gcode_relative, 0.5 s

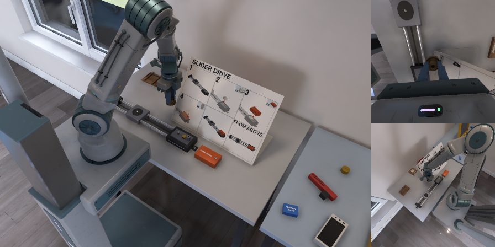R 408 -41 136, 0 0 -100, 100 -2 0, 21. Base. Camera -325 -625 960, 57 39 -72, 57 -82 0

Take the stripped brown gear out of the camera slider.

G91 G1 X80.1 Y98.0 Z33.4 A0.0 B0.0 C0.0 S0.3
